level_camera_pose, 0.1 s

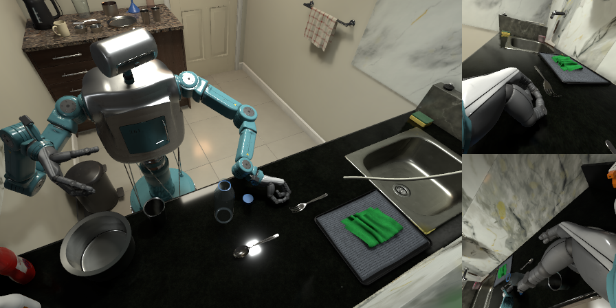R -367 537 426, 98 15 15, 9 34 -94, 96, tips 15 -12 123, 21 106 124, 4 106 125. L 240 862 529, 40 59 -70, -87 1 -49, 0, tips 17 -39 106, 19 -51 107, 7 -44 68. Camera 877, 2 74 68, 100 -3 0
R408634357598515515509534406096t500500500i500500500m500500500 L560716382540559430413501451000t500500500i500500500m500500500

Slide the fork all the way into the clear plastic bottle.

L564712381522563426404502473000t500499499i500501499
